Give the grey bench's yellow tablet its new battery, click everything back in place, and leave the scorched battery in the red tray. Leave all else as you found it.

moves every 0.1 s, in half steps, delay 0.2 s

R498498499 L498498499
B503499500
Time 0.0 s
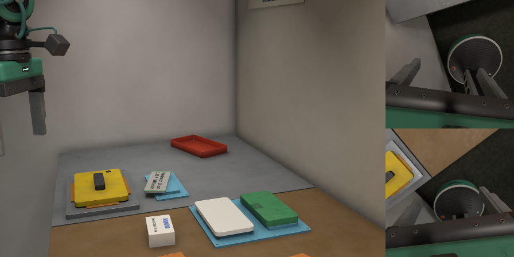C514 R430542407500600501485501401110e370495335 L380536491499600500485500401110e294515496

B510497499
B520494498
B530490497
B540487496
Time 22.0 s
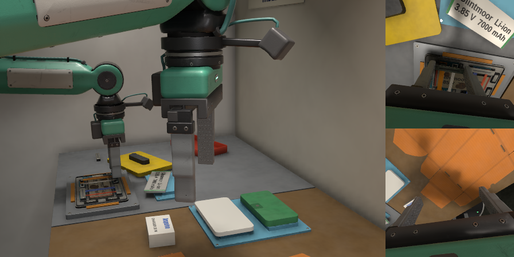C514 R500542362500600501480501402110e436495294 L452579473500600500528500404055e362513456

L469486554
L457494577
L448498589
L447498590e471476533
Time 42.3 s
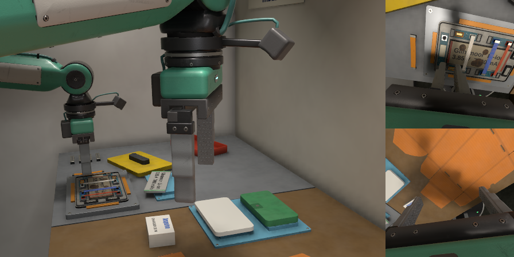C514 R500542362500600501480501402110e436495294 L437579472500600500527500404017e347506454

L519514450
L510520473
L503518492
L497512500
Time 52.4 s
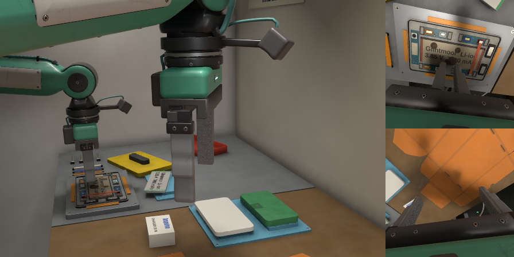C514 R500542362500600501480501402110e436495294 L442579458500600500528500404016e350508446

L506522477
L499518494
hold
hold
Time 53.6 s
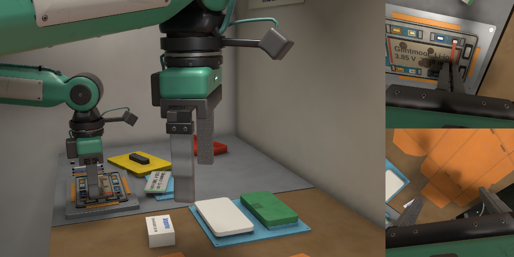C514 R500542362500600501480501402110e436495294 L445583449500600500528500404004e355510440

hold
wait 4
L500492500
L500484500
L498476499
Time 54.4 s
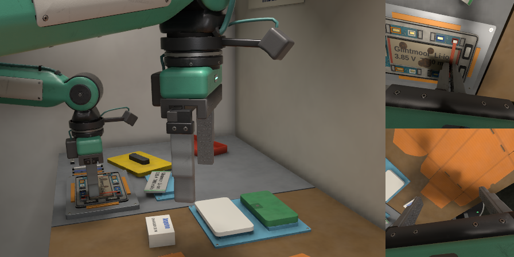C514 R500542362500600501480501402110e436495294 L445583449500600500528500404005e355510440

L496478502500500500490
L495482506
hold
hold
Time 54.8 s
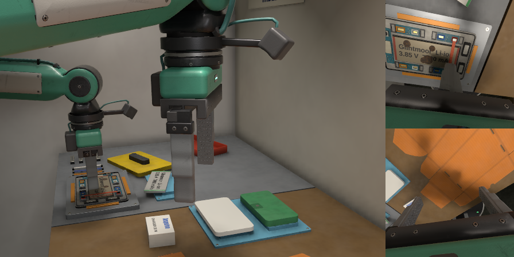C514 R500542362500600501480501402110e436495294 L445579450500600500528500404000e354510440

hold
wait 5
L489498495500500500510
L480500490500500500514
L475510490
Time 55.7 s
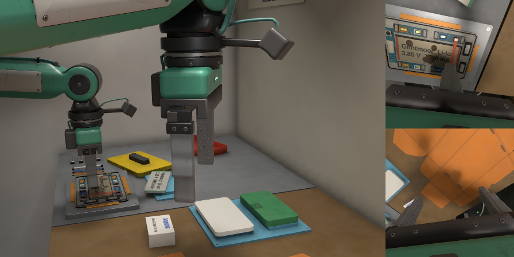C514 R500542362500600501480501402110e436495294 L445579450500600500528500404000e354510441

L477520491
L485522494
L494518498
L498512499
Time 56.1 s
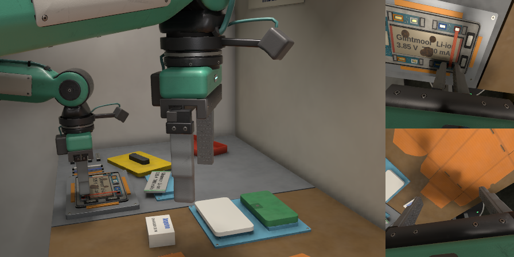C514 R500542362500600501480501402110e436495294 L440582448500600500528500404014e350508439

hold
hold
L499498502500500500495
hold
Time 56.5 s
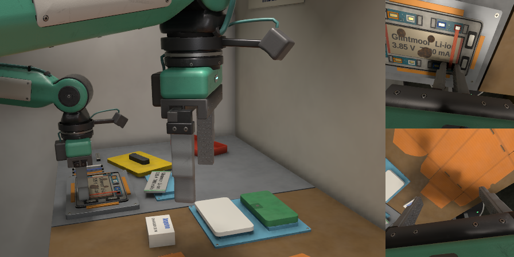C514 R500542362500600501480501402110e436495294 L440584448500600500528500404014e350508439

L497498500500500500497
hold
hold
hold
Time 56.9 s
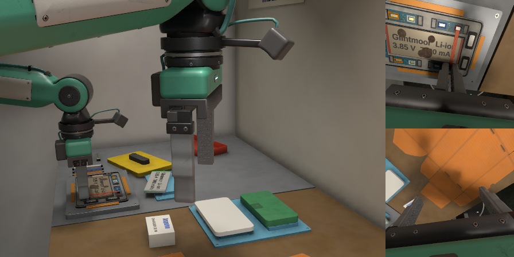C514 R500542362500600501480501402110e436495294 L440584448500600500528500404006e350508439

L498492499
L498484499
L497478500
L498478503
L493476513
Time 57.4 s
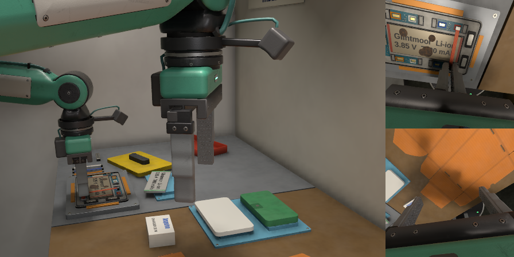C514 R500542362500600501480501402110e436495294 L440582448500600500528500404006e350508439

L489474529
L477484555
L467494580
L462500593
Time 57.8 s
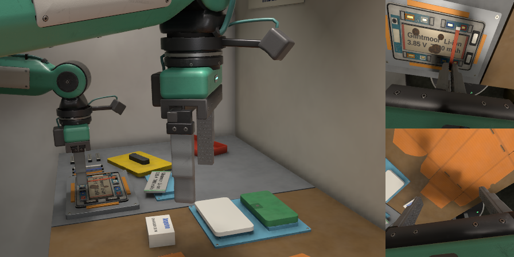C514 R500542362500600501480501402110e436495294 L439577452500600499528500404006e348507441

L462500596
L461500598
L461498598
L461498595503500500500
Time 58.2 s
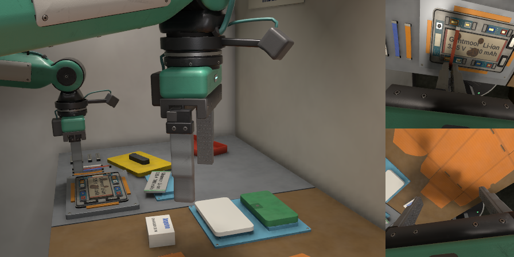C514 R500542362500600501480501402110e436495294 L431577472500600499528499404006e343503452

L461498595
L461498595
L462502593
L467518580500500500500e500490534
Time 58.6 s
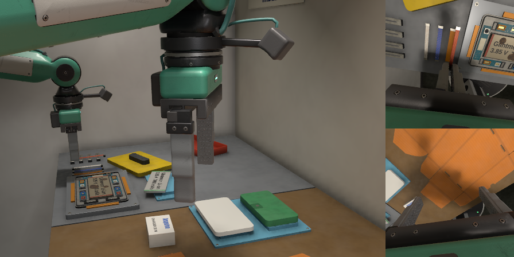C514 R500542362500600501480501402110e436495294 L423577493500600500528500404006e339498463

L473532564e508500523
L484538535
L495538511
L498530499
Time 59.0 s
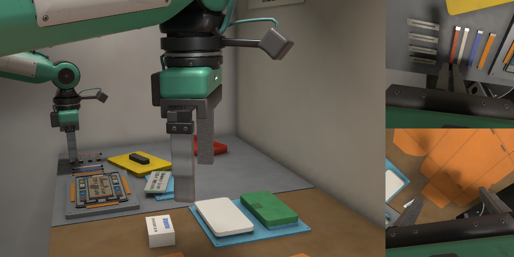C514 R500542362500600501480501402110e436495294 L417582509500600500528500404006e338495471

L500518497
L498508499
L498502499
hold
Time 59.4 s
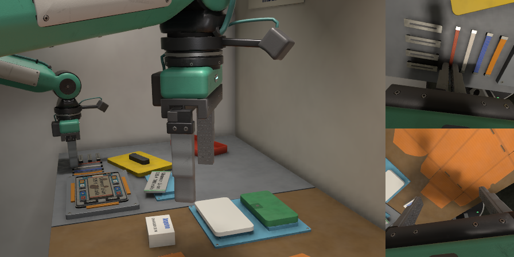C514 R500542362500600501480501402110e436495294 L417587510500600500528500404006e341497471

hold
L498502499500500500510
L498502499500500500509
hold
hold
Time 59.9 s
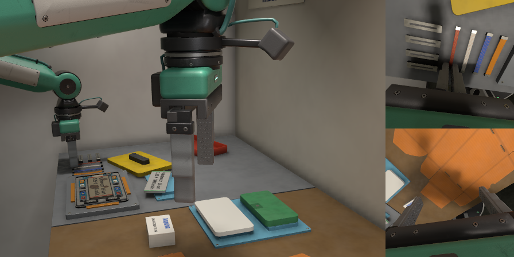C514 R500542362500600501480501402110e436495294 L417588510500600500528500404015e341497471

L498490499
L498478499
L501466491500504500500
L506458482500512500500
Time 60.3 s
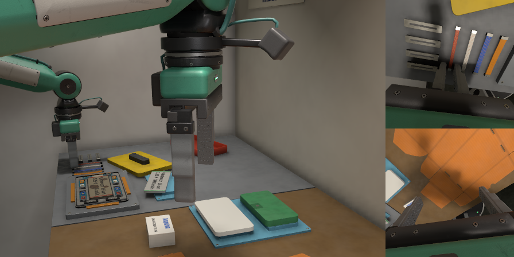C514 R500542362500600501480501402110e436495294 L417587510500600500528500404015e341497471

L514464471500522500505
L520480462500532500500
L522494456500536500504
L524498456500538500500
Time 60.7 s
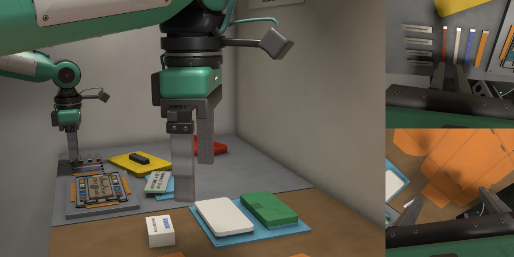C514 R500542362500600501480501402110e436495294 L419580506500600500516500401020e338494473

L524498456500538500504
L524498453498538499500
L523498455500536497503
L523498455501536498500
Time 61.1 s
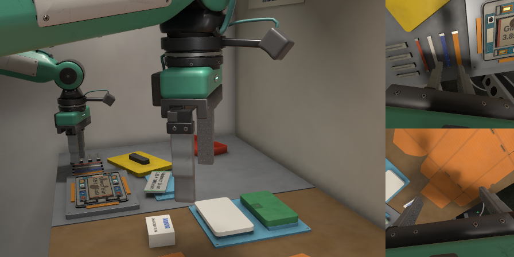C514 R500542362500600501480501402110e436495294 L425579496499600500488500401028e339493477

L523498455500538500504e517506517
L526498454500538500500e522506518
L523498455500538500503e524506522
L523498455500538500500
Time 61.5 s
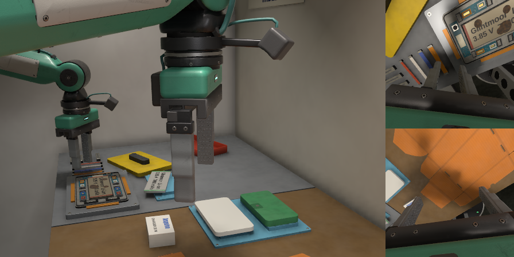C514 R500542362500600501480501402110e436495294 L430579487500600500461500408035e342494481

L523498455500536500504
L524498456500536500500
L523498455500538500504
L523498455498536499500
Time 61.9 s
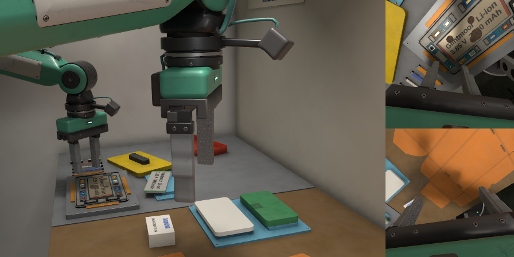C514 R500542362500600501480501402110e436495294 L435579477500600501437500422042e347495486

L523498455498536499503
L523498455500538500500
L524498456500538500504
L524498456500536500500e540514509
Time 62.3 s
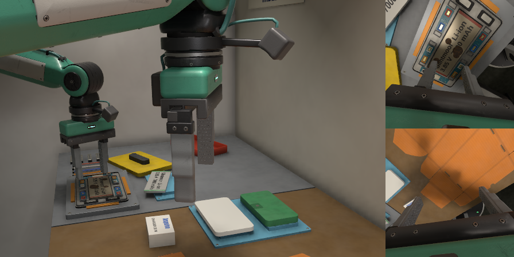C514 R500542362500600501480501402110e436495294 L441579467500600500418500443049e354497491

L520502458500534500500
L517510466500528500500
L512516477500520500500
L504520488
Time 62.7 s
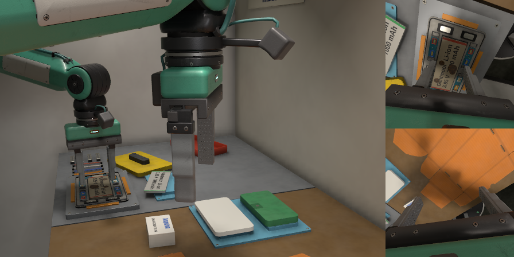C514 R500542362500600501480501402110e436495294 L446580458500600500406500466053e363499493

L498518496498502499503
L497508498
hold
hold
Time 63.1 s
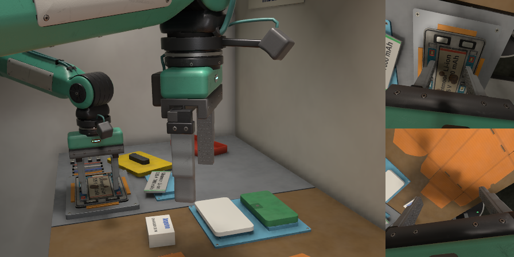C514 R500542362500600501480501402110e436495294 L447584456500600500404500472056e367501493

L498500499500500500484
hold
hold
hold
hold
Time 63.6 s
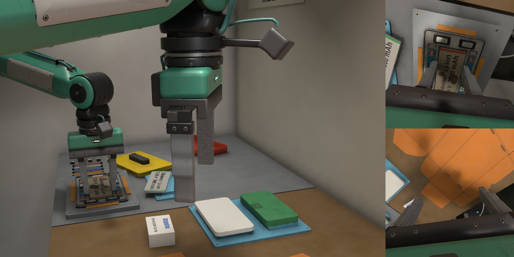C514 R500542362500600501480501402110e436495294 L447584456500600500404500472046e367501493

hold
L498490499
L499478502
L505464511500498500500
L511458525500496500500
L526466553500492500500e511490523
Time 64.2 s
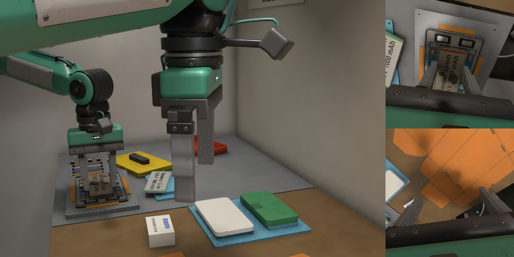C514 R500542362500600501480501402110e436495294 L447581457500600499404500472046e366500494

L540480578501488498500e520492524
L546490590503486500500e527492527
L546490593502484501500e532492528
L546490593500484500500e533492526
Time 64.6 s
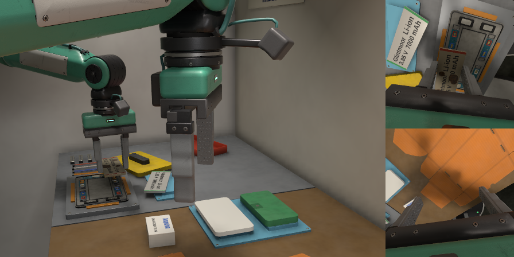C514 R500542362500600501480501402110e436495294 L454576469500600500406500466046e368498499

L548490591501486498500e534492525
L546490590503486500500e537494524
L545490592503486500500e539494521
L546490593501486498500e542494520
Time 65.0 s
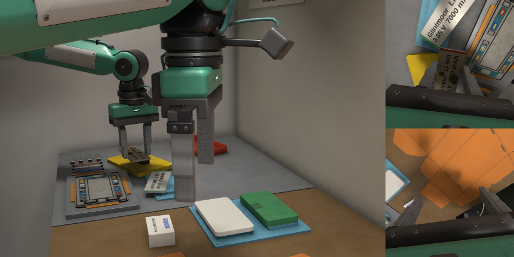C514 R500542362500600501480501402110e436495294 L465574489500600500410500456046e375496505

L543490590500486500500e545494520
L541490584500486500500
L536490573501488498500
L527492554501492498500
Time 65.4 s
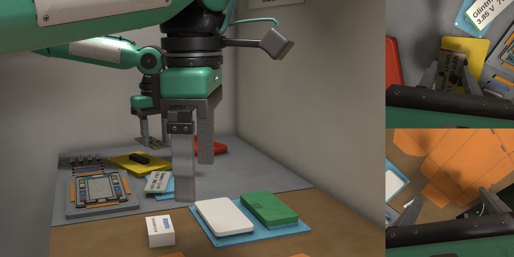C514 R500542362500600501480501402110e436495294 L475573509500600499416499446046e384495509

L515494531
L505494514502498501500
hold
hold
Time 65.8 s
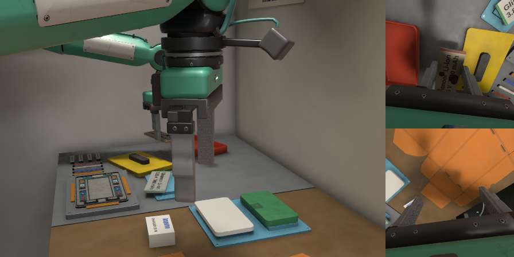C514 R500542362500600501480501402110e436495294 L480572519500600500418500442046e390494512

hold
hold
L508498506
L524500515
L547502531
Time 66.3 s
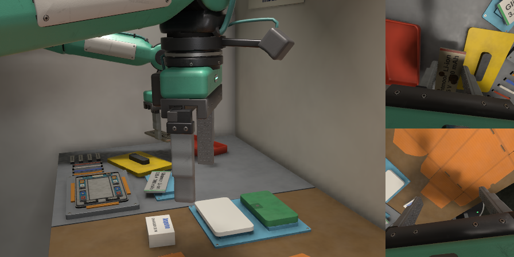C514 R500542362500600501480501402110e436495294 L480572519500600500419500442046e391493512

L566504545
L581504556
L583510555
L568526546
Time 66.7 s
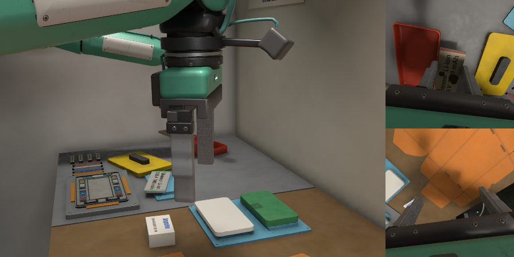C514 R500542362500600501480501402110e436495294 L492573527499600500419499442046e401494512

L545546533
L521550515
L505542504
L497530498
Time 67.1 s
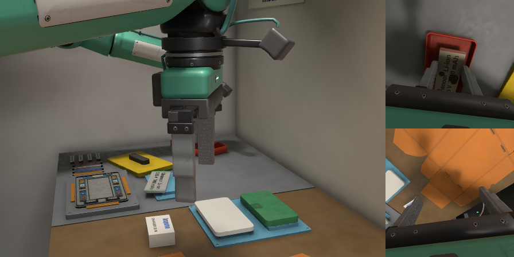C514 R500542362500600501480501402110e436495294 L506581536499600499419499442046e421494509

L497518498501500498500
L498508496
hold
hold
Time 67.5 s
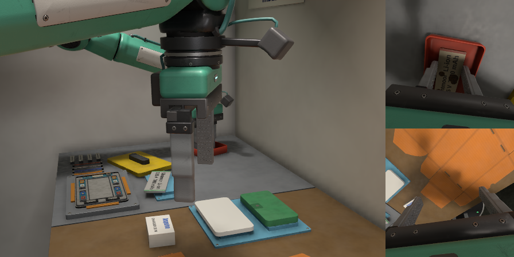C514 R500542362500600501480501402110e436495294 L506587536500600500419500442046e426495506

L497506498500498500510
L497506498501498498507
L498500496501500498500
L495488496
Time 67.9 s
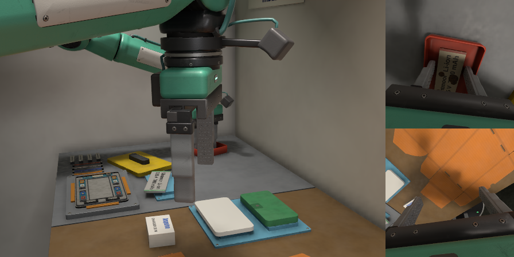C514 R500542362500600501480501402110e436495294 L506587536500600500419499441056e426495506

L495474496
L494450491500502500500
L489436477500506500500
L479452448500514500500e451502509
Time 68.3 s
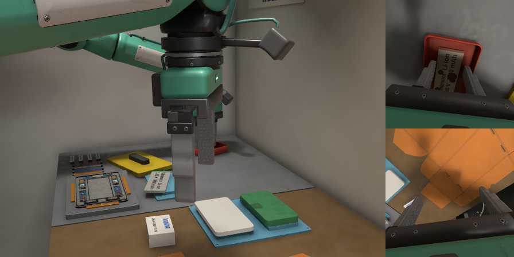C514 R500542362500600501480501402110e436495294 L506584536500600500419500442053e424495507

L467480417500522500500
L460498402500526500500
L461500400500526500500
L461500400497526500500
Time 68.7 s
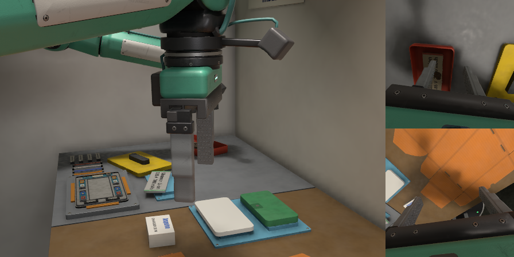C514 R500542362500600501480501402110e436495294 L501576523500600501412500452053e413495510

L460500402497526500500
L462500403500526500500
L462500403500526500500e473514486
L461500400500526500500e476514482
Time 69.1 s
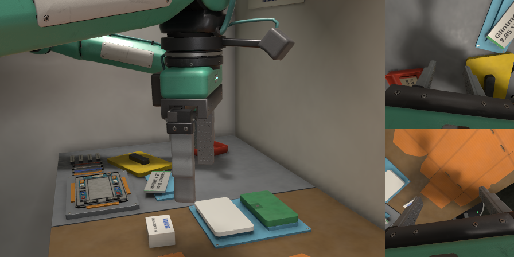C514 R500542362500600501480501402110e436495294 L492577502500600500405500470053e403497509

L462500403500526500500e482512484
L462500403500526500500e486512485
L462500403497526500500e487514483
L464498413499524502500e493512483
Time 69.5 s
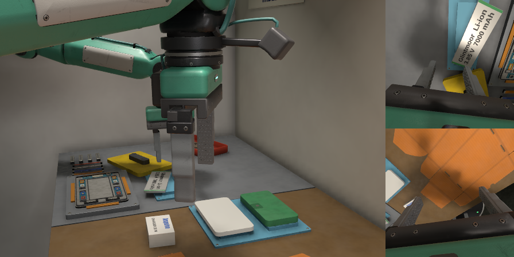C514 R500542362500600501480501402110e436495294 L484577482500600501401500489053e398499506

L469502423500520500500e496512482
L481512452500512500500e499510484
L491518481500506500500e501508488
L498512496
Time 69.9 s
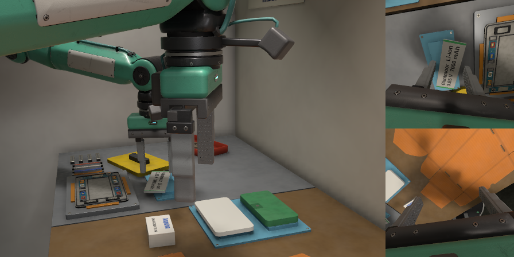C514 R500542362500600501480501402110e436495294 L477578464500600500400500505053e395502503

hold
L498498499
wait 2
L498506499500498500500
L500516500500496500500
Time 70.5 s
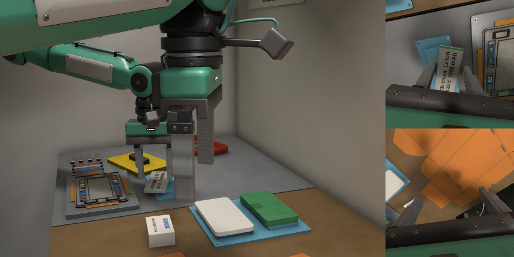C514 R500542362500600501480501402110e436495294 L477580463500600500400500507053e395503501

L501520498
L501516498
L498508499
hold
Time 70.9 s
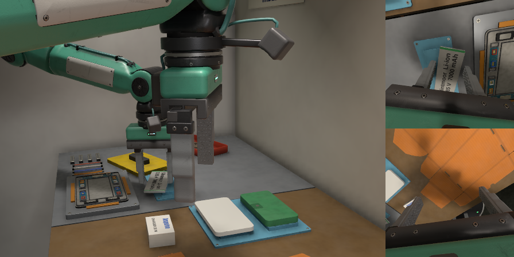C514 R500542362500600501480501402110e436495294 L477583463500600500400500505053e395504500

hold
L498498499500500500487
hold
hold
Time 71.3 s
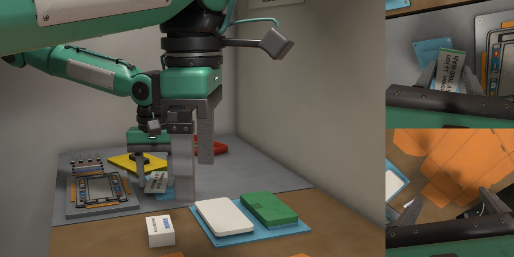C514 R500542362500600501480501402110e436495294 L477585463500600500400500505053e395504500

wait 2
L498488499
L496478499500498500500
L484466495500494500500
L465460490500490500500
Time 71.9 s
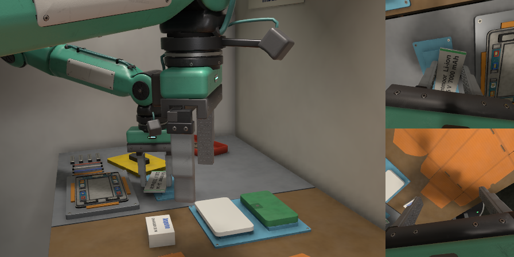C514 R500542362500600501480501402110e436495294 L477584463500600500400500505046e396504500

L437472484500482500500
L416490479500474500500e422498488
L408498478500472500500e413498477
L409500476500472500500
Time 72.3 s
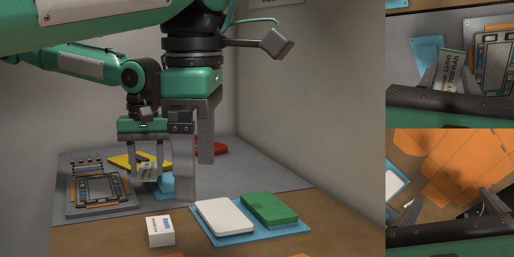C514 R500542362500600501480501402110e436495294 L470578461500600500400500497046e389502502

L421504480500476500500
L437510484500480500500
L463516490
L486518495
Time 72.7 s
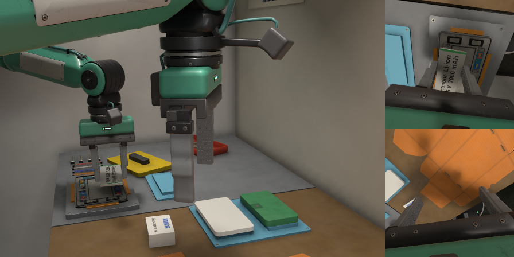C514 R500542362500600501480501402110e436495294 L452578457500600500403500477046e371500497

L498512499
hold
hold
hold
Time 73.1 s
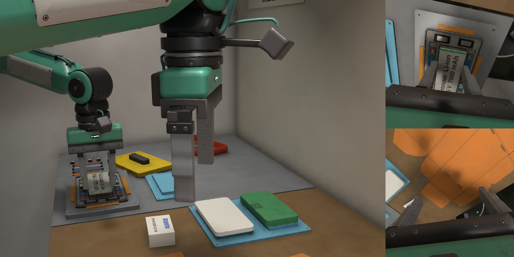C514 R500542362500600501480501402110e436495294 L447582456500600500404500472046e367500495

L498504499
L498510499
L498514499
L498512499
L498506499
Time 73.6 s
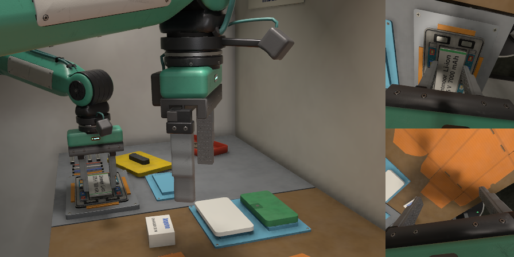C514 R500542362500600501480501402110e436495294 L447583456500600500404500472046e367500495

L498506499501498498500
hold
hold
L498506499501500498510
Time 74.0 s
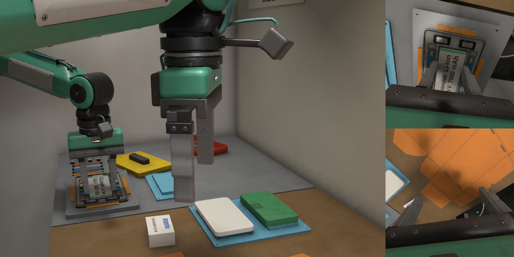C514 R500542362500600501480501402110e436495294 L447584456499600500404499472046e368501494

L498506499501500498509
hold
hold
L494504498
L494494498
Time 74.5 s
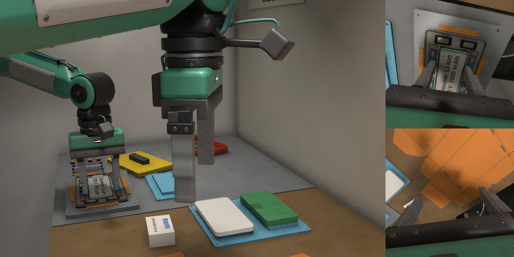C514 R500542362500600501480501402110e436495294 L448584456500600500404500473055e368501494

L493482500498496499500
L492474514498488499497
L486476527500478500494
L483484534501470498500e465492490
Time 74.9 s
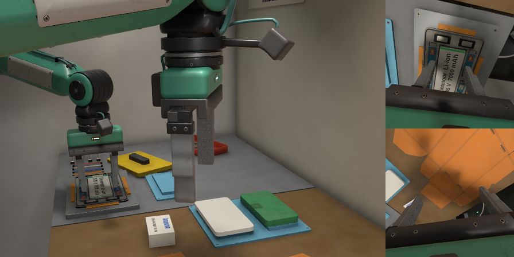C514 R500542362500600501480501402110e436495294 L447582457500600500405500470055e367500495

L481494540500466500496e463492483
L480498542500464500500
L480498545500464500497
L478500544500464500500
